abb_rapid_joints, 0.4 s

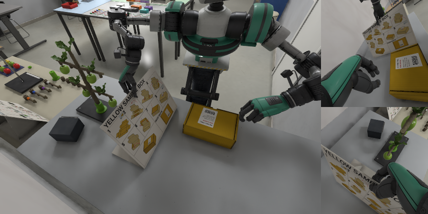R joints 118 71 -104 118 78 -85 145, 504 -274 1025, 38 47 -80, 8 -88 -48, 0, tips 17 40 123, 21 52 125, 7 50 124, -12 47 121, -28 51 109. L joints 43 60 -25 105 105 -70 -44, 486 204 998, 8 -25 -96, -33 91 -26, 12, tips 15 -33 124, 24 -61 125, 7 -61 125, -10 -40 66, -22 -39 60. Torso joints 251. Base. Camera 924 22 1497, -61 -25 -75, -31 95 -6
T_ROB_R: MoveAbsJ [118.0,70.9,-104.2,117.8,77.9,-84.6,145.4], vmax, fine, tool0;
T_ROB_R: g_MoveTo 0.0;
T_ROB_R: Set_thumb [16.6,39.8,123.2];
T_ROB_R: Set_index [20.5,52.1,124.7];
T_ROB_R: Set_middle [6.5,50.4,124.1];
T_ROB_R: Set_ring [-12.1,47.3,121.2];
T_ROB_R: Set_little [-28.0,50.8,109.1];
T_ROB_L: MoveAbsJ [42.9,60.3,-25.2,104.7,105.3,-70.4,-43.7], vmax, fine, tool0;
T_ROB_L: g_MoveTo 12.3;
T_ROB_L: Set_thumb [14.9,-33.3,124.3];
T_ROB_L: Set_index [24.0,-60.7,125.4];
T_ROB_L: Set_middle [6.7,-60.6,125.0];
T_ROB_L: Set_ring [-9.6,-40.2,66.3];
T_ROB_L: Set_little [-21.7,-39.1,60.0];
Set_torso [251.4];
Set_base [0.0,0.0,0.0];

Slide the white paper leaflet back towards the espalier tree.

T_ROB_R: MoveAbsJ [118.7,84.1,-101.9,129.8,79.6,-85.2,134.4], vmax, fine, tool0;
T_ROB_R: Set_thumb [20.7,76.7,101.5];
T_ROB_R: Set_index [19.2,29.2,112.5];
T_ROB_R: Set_middle [5.1,40.2,118.2];
T_ROB_R: Set_ring [-11.8,43.3,118.8];
T_ROB_R: Set_little [-27.9,50.8,109.1];
T_ROB_L: MoveAbsJ [43.0,60.2,-25.2,104.5,105.3,-70.4,-43.8], vmax, fine, tool0;
T_ROB_L: Set_thumb [15.0,-33.6,124.5];
T_ROB_L: Set_index [24.0,-60.8,125.5];
T_ROB_L: Set_middle [6.7,-60.7,125.0];
T_ROB_L: Set_ring [-9.7,-40.2,66.3];
T_ROB_L: Set_little [-21.5,-39.1,60.1];
Set_torso [252.3];
Set_base [0.1,0.0,0.0];
